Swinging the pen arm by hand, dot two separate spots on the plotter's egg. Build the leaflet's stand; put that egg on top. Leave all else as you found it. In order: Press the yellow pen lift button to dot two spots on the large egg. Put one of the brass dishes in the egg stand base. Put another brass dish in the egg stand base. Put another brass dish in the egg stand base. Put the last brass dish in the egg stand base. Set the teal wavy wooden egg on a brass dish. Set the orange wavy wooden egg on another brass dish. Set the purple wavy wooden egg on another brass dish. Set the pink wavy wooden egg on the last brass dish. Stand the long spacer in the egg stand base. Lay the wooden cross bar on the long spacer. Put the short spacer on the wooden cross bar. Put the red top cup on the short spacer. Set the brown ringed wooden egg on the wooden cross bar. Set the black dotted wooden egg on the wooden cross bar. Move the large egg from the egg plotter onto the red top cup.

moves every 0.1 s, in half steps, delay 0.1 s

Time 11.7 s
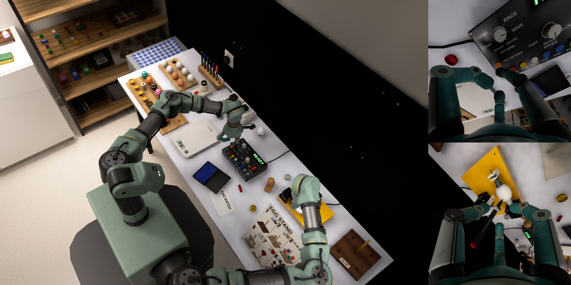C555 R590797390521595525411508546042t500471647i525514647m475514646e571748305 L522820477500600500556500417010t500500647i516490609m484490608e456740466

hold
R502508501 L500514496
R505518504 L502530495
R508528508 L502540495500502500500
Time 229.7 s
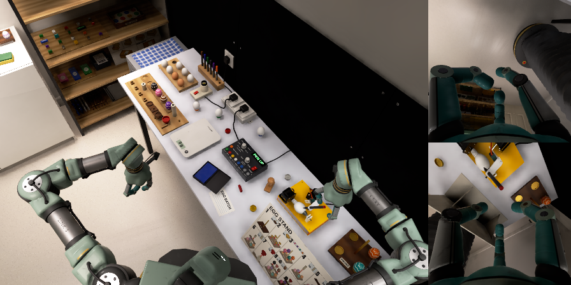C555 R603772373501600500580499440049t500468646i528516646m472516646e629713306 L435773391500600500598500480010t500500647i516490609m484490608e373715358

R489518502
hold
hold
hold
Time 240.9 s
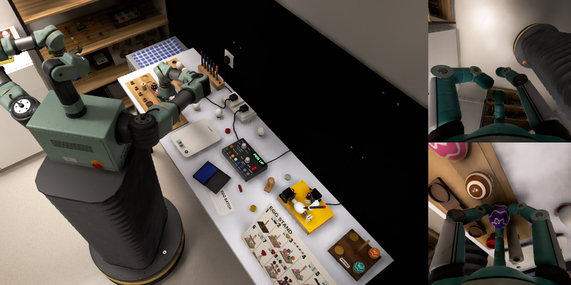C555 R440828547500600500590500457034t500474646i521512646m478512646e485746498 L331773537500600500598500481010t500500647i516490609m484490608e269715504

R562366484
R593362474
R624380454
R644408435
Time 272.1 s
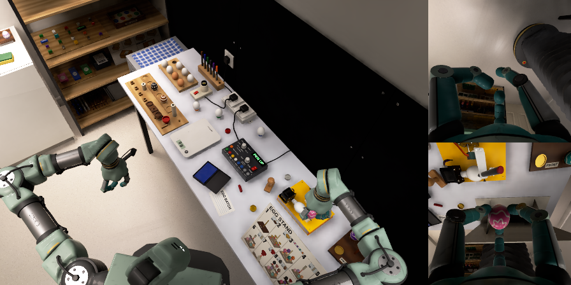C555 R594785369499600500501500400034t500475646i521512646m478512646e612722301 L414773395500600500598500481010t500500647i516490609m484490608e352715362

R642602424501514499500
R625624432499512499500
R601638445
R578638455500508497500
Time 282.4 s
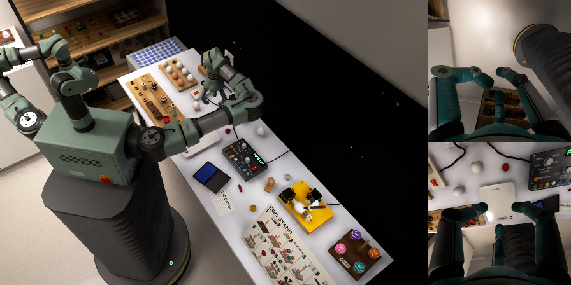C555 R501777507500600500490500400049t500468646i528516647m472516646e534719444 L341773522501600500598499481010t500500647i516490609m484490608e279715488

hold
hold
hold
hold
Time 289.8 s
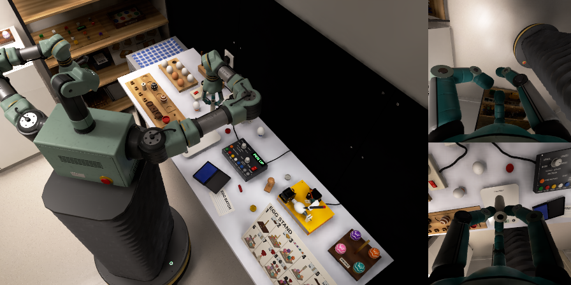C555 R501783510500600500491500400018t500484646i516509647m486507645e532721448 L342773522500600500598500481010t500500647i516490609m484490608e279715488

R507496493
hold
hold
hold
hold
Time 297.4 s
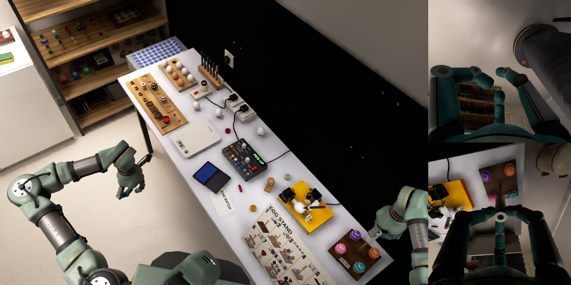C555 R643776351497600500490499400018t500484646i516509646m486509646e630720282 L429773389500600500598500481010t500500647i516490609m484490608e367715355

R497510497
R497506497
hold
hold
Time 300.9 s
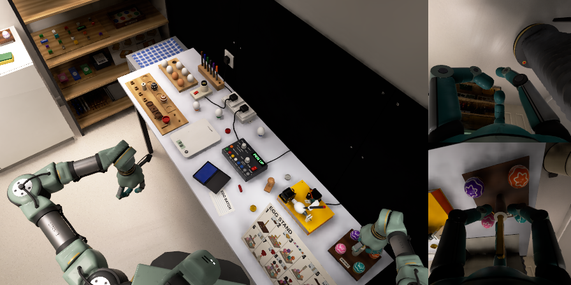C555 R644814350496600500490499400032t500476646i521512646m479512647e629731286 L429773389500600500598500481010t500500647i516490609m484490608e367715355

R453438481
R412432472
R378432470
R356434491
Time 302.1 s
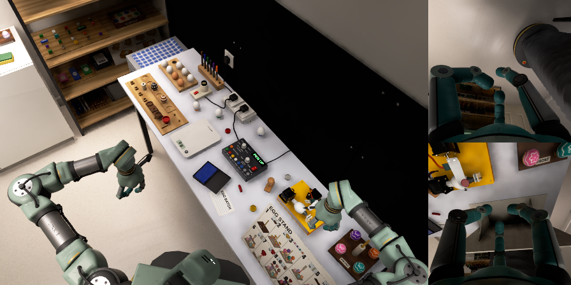C555 R596787365497600500490499400033t500476646i521512646m479512647e626722300 L429773389500600500598500481010t500500647i516490609m484490608e367715355

R412458537
R438472521
R466482510
R484490504
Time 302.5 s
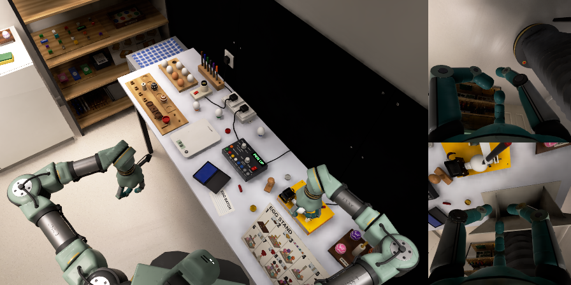C555 R581781372497600500490499400033t500476646i521512646m479512647e621719313 L429773389500600500598500481010t500500647i516490609m484490608e367715355

hold
hold
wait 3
R501500499
R503500497
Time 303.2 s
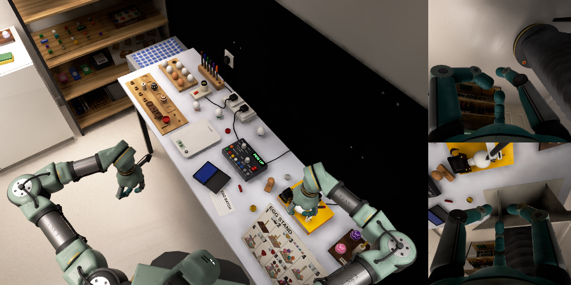C555 R579780373497600500490499400033t500476646i521512646m479512647e620718314 L429773389500600500598500481010t500500647i516490609m483490608e367715355

hold
hold
hold
hold
B501501500
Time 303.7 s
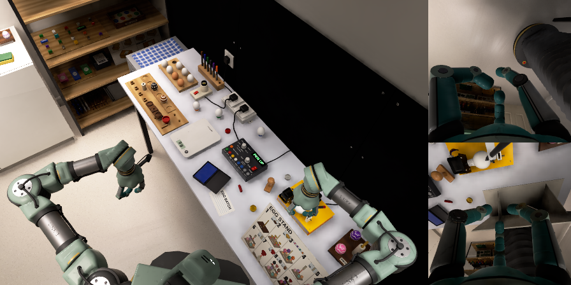C555 R579780373497600500490499400033t500476646i521512646m479512647e620719314 L429773389500600500598500481010t500500647i516490609m484490608e367715355

B504504500
B509508500
B514513500
B519518500
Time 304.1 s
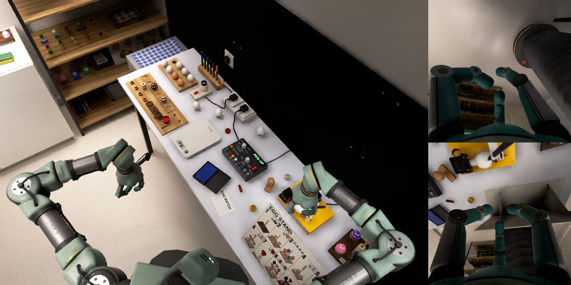C555 R578780375496600500490500400033t500476646i521512646m479512647e619719316 L428772391500600500598500481010t500500647i516490609m483490608e365715357

B523523500
R494496500 B528527500
B532531500
B536534500
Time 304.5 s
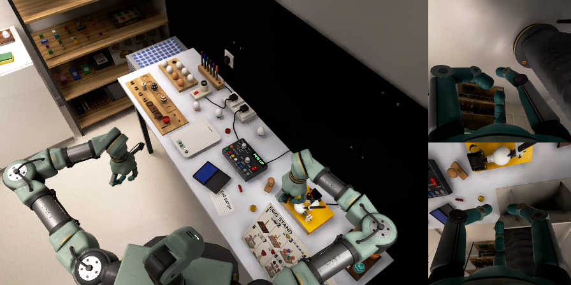C555 R570780387497600500490499400033t500476646i521512646m479512647e611719327 L419773404500600500598500481010t500500647i516490609m484490608e358715368

B539538500
B543541500
B546544500
B549546500
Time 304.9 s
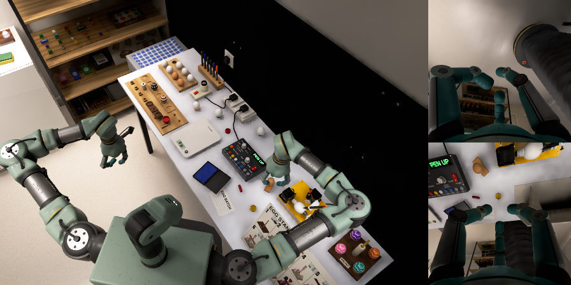C555 R557780407496600500490500400033t500476646i521512646m479512647e599719345 L407773423500600500598500481010t500500647i516490609m484490608e346715387

B551549500
B552550500
B553551500
B554552500
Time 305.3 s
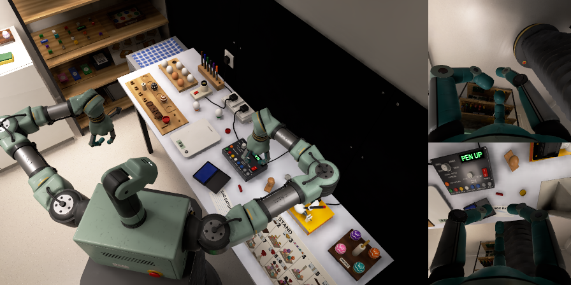C555 R540780432497600500490499400033t500476646i521512646m479512647e583719370 L390773448500600500598500481010t500500647i516490609m484490608e330715411

B555553500
B555552500
B554552500
B553551500
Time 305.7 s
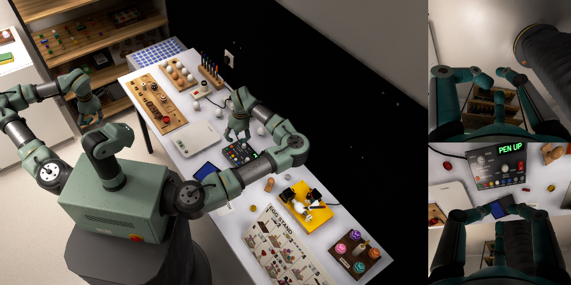C555 R523780458497600500490499400033t500476646i521512646m479512647e566718396 L372773475500600500598500481010t500500647i516490609m484490608e313715437

B552550500
B550548500
B548546500
B545543500
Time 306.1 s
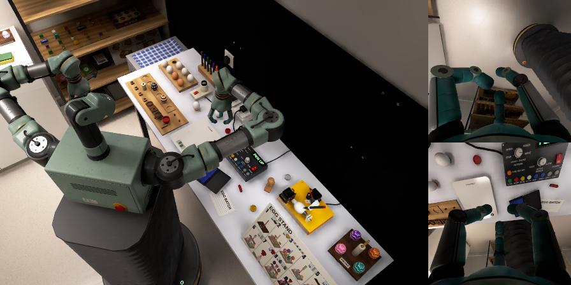C555 R506780483497600500490499400033t500476646i521512646m479512647e549718421 L356773500500600500598500481010t500500647i516490609m484490608e296715463

B542540500
B539537500
B535534500
B531530500
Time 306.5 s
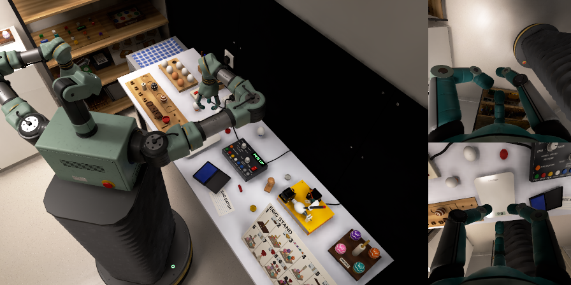C555 R493780503497600500490499400033t500476646i521512646m479512647e536718442 L343773520501600500598499481010t500500647i516490609m484490608e282715483

B527526500
B523522500
B518517500
B513512500
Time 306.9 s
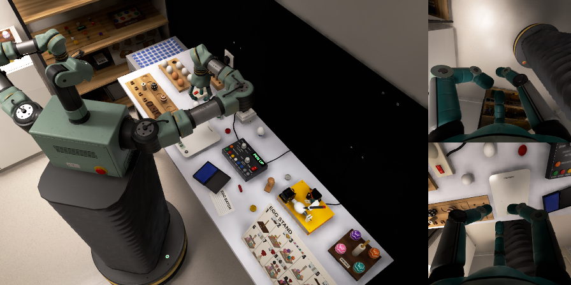C555 R485780516497600500490499400033t500476646i521512646m479512647e527718456 L334773532501600500598499481010t500500647i516490609m484490608e273715497

B508508500
hold
hold
hold
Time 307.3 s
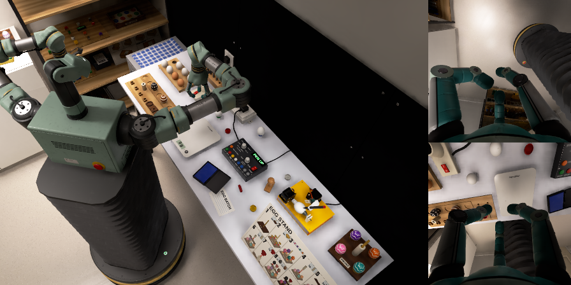C555 R482780519497600500490499400033t500476646i521512646m479512647e524718460 L332773536500600500598500481010t500500647i516490609m484490608e270715501

hold
hold
hold
hold
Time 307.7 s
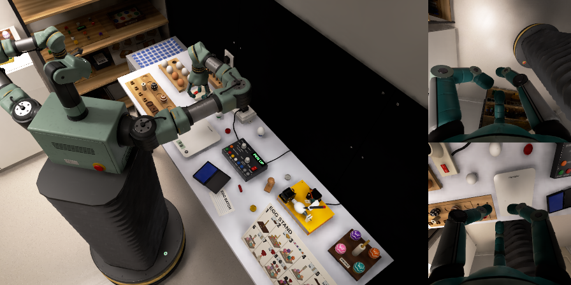C555 R483780519497600500490499400033t500476646i521512646m479512647e524718460 L333773535500600500598500481010t500500647i516490609m484490608e270715501

hold
hold
hold
hold
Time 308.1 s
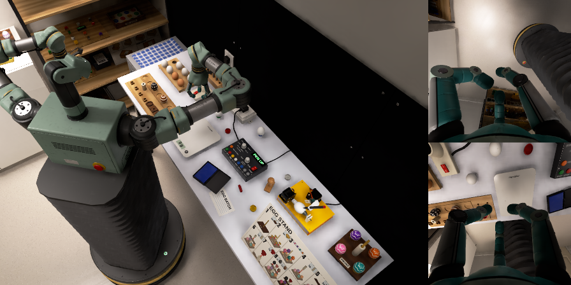C555 R483780519497600500490499400033t500476646i521512646m479512647e524718460 L332773535500600500598500481010t500500647i516490609m484490608e270715501

hold
R484508504500496500500t500491500i507504500m493504500
R467518511503490500500t500488500i510506500m490506500
R441536521504482502500
R417552530506474500500
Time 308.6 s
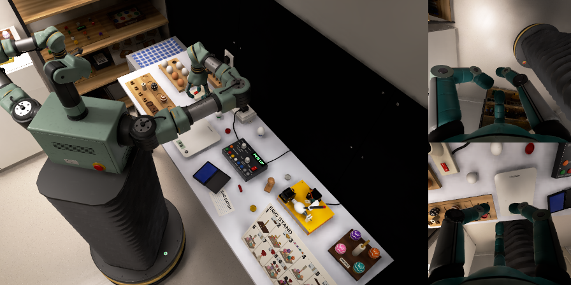C555 R481781520497600500492500400045t500469647i526515647m474515647e523719461 L332773535500600500598500481010t500500647i516490609m484490608e270715501

R391568540507468502500
R373578548508462500500
R363586552508460500500
R359588553508458500500
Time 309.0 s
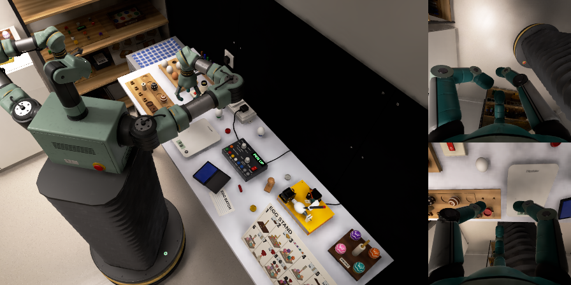C555 R467790526496600502507503400056t500464646i531518647m469518647e517724472 L332773535500600500598500481010t500500647i516490609m484490608e270715501

R356590553510458502500
R356590553510456502500
R356590553511456501500
R357590552511456501500
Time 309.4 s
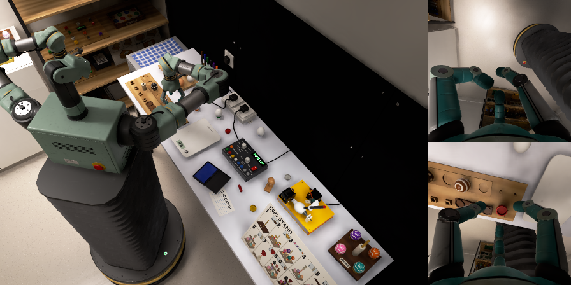C555 R445804534495600505529507405056t500464646i531518647m469518647e502733487 L332773535500600500598500481010t500500647i516490609m484490608e270715501

R368582548511460501500
R385574543510466499500
R417564530507474499500
R447554519506484500500
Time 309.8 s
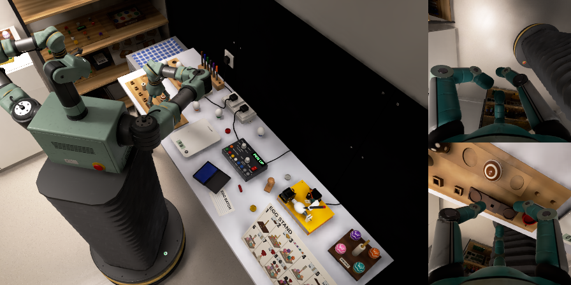C555 R424818542494599509549511414056t500464646i531518647m469518647e485742498 L332773535500600500598500481010t500500647i516490609m484490608e270715501

R474536507
hold
hold
hold
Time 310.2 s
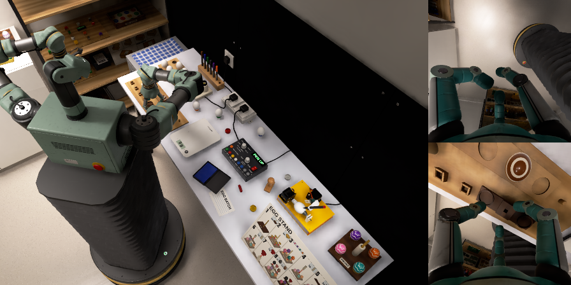C555 R417825545493599510555513418056t500464646i531518647m469518647e478747500 L332773535500600500598500481010t500500647i516490609m484490608e270715501

hold
hold
R500512500
R499526501499500499500
R499540501
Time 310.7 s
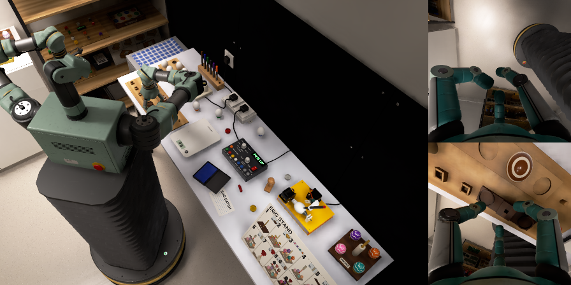C555 R417825545493599511555513418056t500464646i531518647m469518647e478747500 L332773535500600500598500481010t500500647i516490609m484490608e270715501

R499540501
R500530500
R500516500
hold
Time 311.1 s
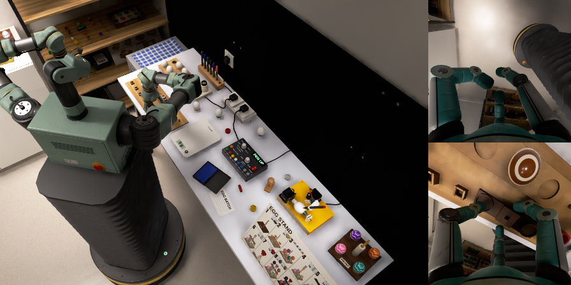C555 R417832546494599510555512417056t500464646i531518647m469518647e475751500 L332773535500600500598500481010t500500647i516490609m484490608e270715501

hold
hold
hold
Rt500505500i496498500m505497500
hold
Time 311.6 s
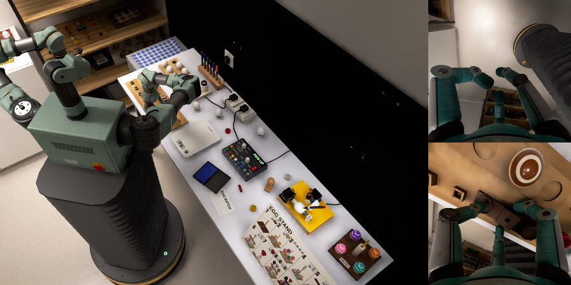C555 R417832546494599510555512417056t500464646i531518647m469518647e475751500 L332773535500600500598500481010t500500647i516490609m484490608e270715501

Ri496498500
Rt500505500i496498500m505497500
Ri496498500m505497500
Rt500504500i496498500m505497500
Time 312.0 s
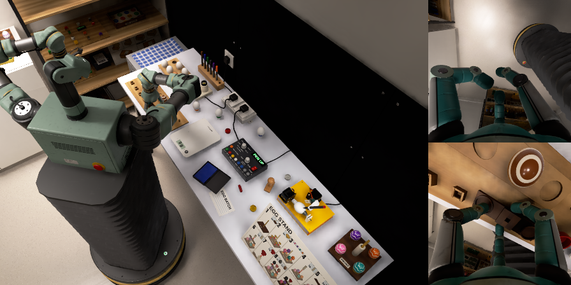C555 R417832546494599510555512417043t500471646i526515647m475515647e475752500 L332773535500600500598500481010t500500647i516490609m484490608e270715501

Rt500504500i500499500m501500500
Rt500504500i500501500
Rt500501500i498499499m503499499
Rt500502499i493496498m508495497
Rt500505498i488494496m512493495
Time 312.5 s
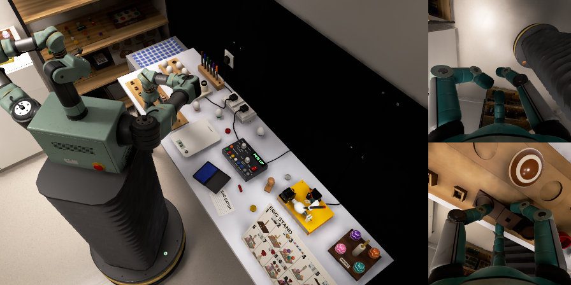C555 R417832546494599510555512417039t500475646i526514647m477513647e475751500 L332773535500600500598500481010t500500647i516490609m484490608e270715501

Rt500508497i487493495m513493495
R502486496i487495495
R500468497
R500450497
R500440497t500503499i489495496
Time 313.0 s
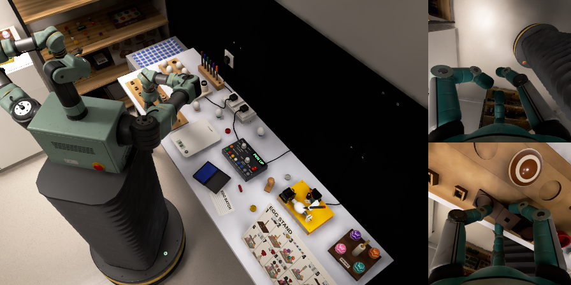C555 R417831546494599510555512417033t500479645i524512646m477511646e475751500 L332773535500600500598500481010t500500647i516490609m484490608e270715501

R500444497
hold
R501478499i488497496
hold
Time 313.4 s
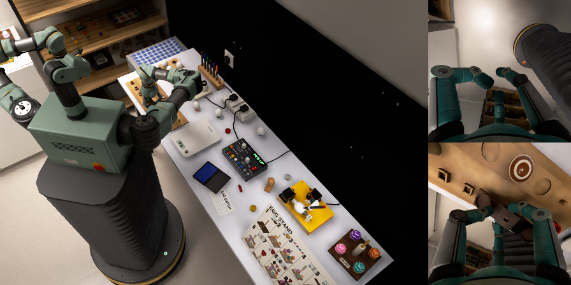C555 R417823546494599510555512417032t500480645i525511646m478510646e477746501 L332773535500600500598500481010t500500647i516490609m484490608e270715501

hold
hold
hold
hold
R517486492
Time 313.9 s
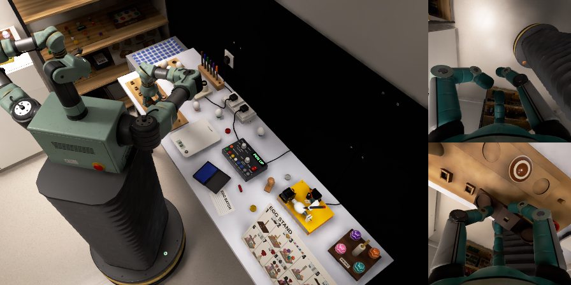C555 R417822546494599510555512417032t500480645i525511646m478510646e477745501 L332773535500600500598500481010t500500647i516490609m484490608e270715501

R536472486i487498496
R569450478
R596432469
R622416462
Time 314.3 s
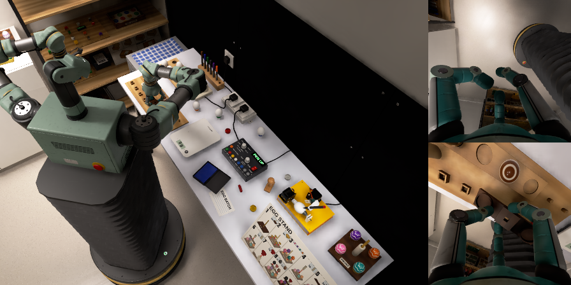C555 R423818544494599510555512417032t500480645i525511646m477510646e481743500 L332773535501600500598499481010t500500647i516490609m484490608e270715501

R639404457
R648396454
R651394452
R652392453
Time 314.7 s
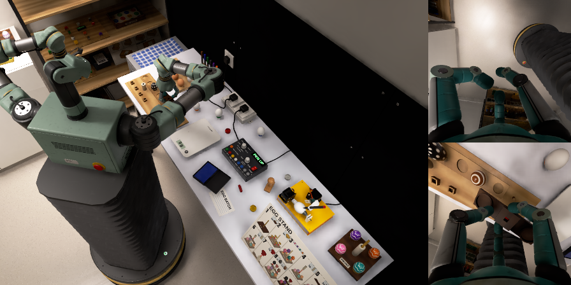C555 R443804539494599511555513418032t500480645i524511646m477510646e499733490 L332773535500600500598500481010t500500647i516490609m484490608e270715501

R649394453
R642400454
R629408458
R604426465
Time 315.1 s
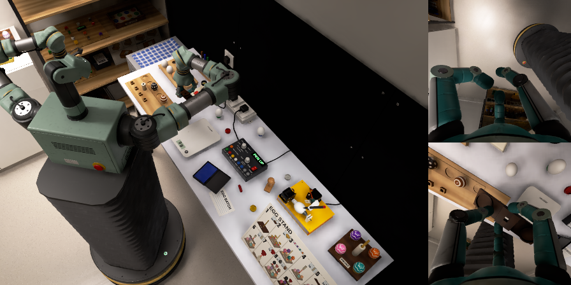C555 R466789532493599511555512418032t500480645i524511646m477510646e515722475 L332773535500600500598500481010t500500647i516490609m484490608e270715501

R576444474
R546466485
hold
hold
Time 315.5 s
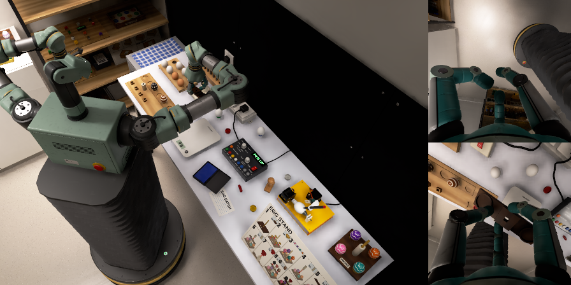C555 R478780528493599510555512418032t500480645i524511646m477510646e521717464 L333773535500600500598500481010t500500647i516490609m484490608e270715501

R503494497
hold
R500496497
hold
B498498500
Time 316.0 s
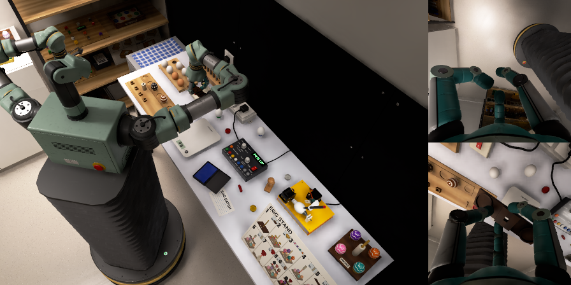C555 R479780528493599510555512418032t500480645i524511646m477510646e522717463 L332773535500600500598500481010t500500647i516490609m484490608e270715501

B494494500
B489490500
B484486500
B480481500
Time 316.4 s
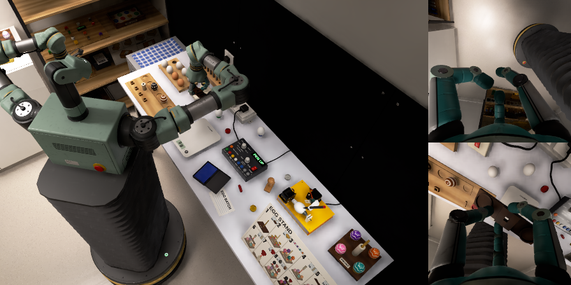C555 R480780526494599510555512417032t500480645i524511646m477510646e523717461 L334773533501600500598499481010t500500647i516490609m484490608e272715499

B475477500
B471473500
B468470500
B464466500
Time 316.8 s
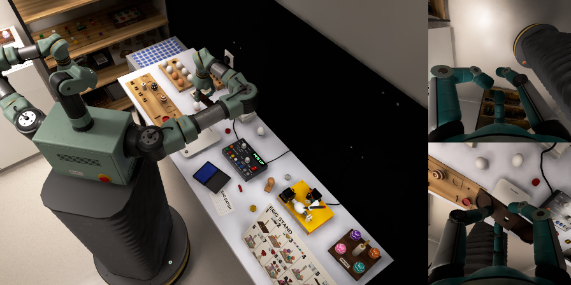C555 R487780514494599510555512417032t500480645i524511646m477510646e531717449 L341773521500600500598500481010t500500647i516490609m484490608e279715487

Ri487498496 B460463500
B457460500
B455458500
B452455499
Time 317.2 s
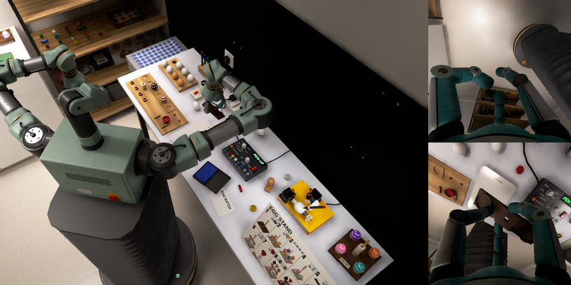C555 R499780496494599510555512417032t500480645i524511646m477510646e543717431 L353773503500600500598499481010t500500647i516490609m484490608e291715468

Ri488498496 B449453499
B447451500
B446450500
B445449500
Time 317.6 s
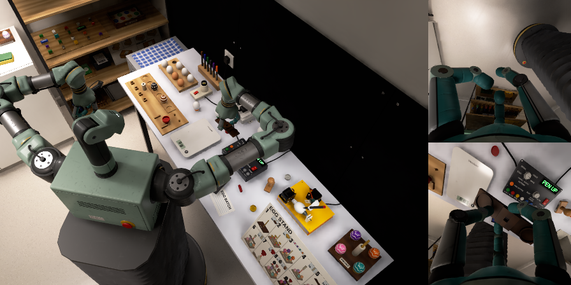C555 R515780471494599510555512417032t500480645i524512646m477510646e558717406 L369773479500600500598500481010t500500647i516490609m484490608e306715444

B445448500
B444447500
Rt500503498 B444448500
B444448500
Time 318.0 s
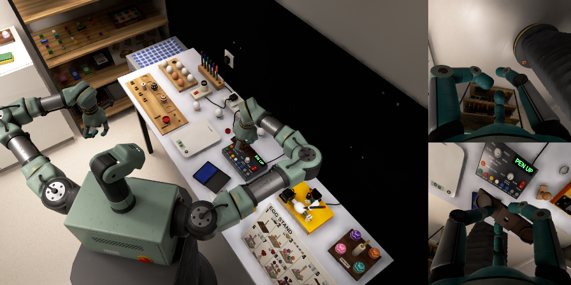C555 R532780444494599510555512417032t500480645i524512646m477510646e575717380 L386773452500600500598500481010t500500647i516490609m484490608e324715418

B445449500
Rt500503499 B447450499
B449452499
B450454500
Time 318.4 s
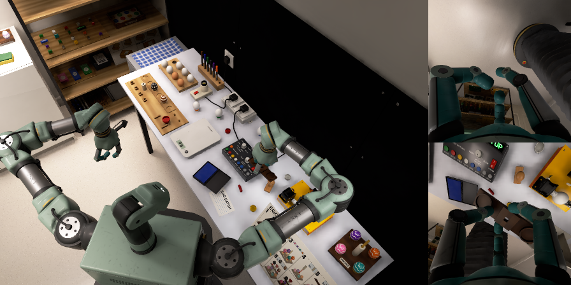C555 R549780417493599510555512417032t500480644i524512646m477510646e592717353 L403773425500600500598500481010t500500647i516490609m484490608e341715391

B452456500
B455458500
B458461500
B461464500
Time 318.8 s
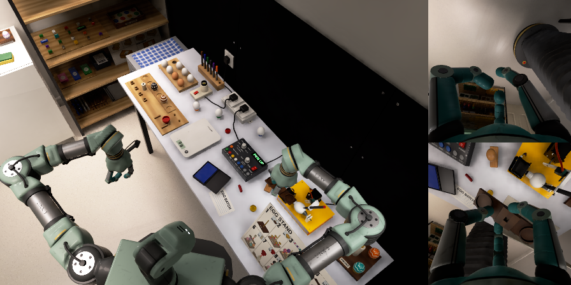C555 R564780394493599510555512417032t500480644i524512646m477510646e607717330 L418773402500600500598500481010t500500647i516490609m484490608e356715368

B465467500
B469471500
B473475500
B477478500
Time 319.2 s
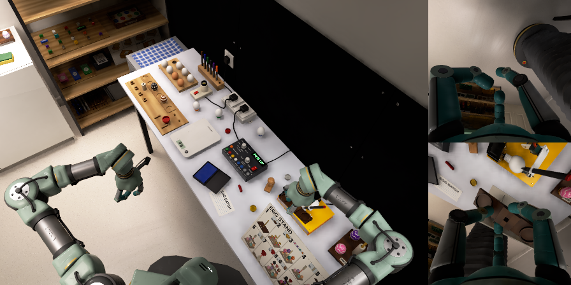C555 R575780377493599510555512417032t500480644i524512646m477510646e618717312 L429773384500600500598500481010t500500647i516490609m484490608e367715351

B481482500
B486487500
B491491500
B495495500
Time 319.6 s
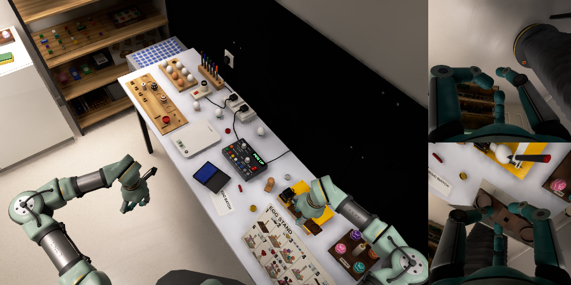C555 R581780367493599510555512417032t500480644i524512646m477510646e624717303 L435773375500600500598500481010t500500647i516490609m484490608e373715341

hold
hold
hold
hold
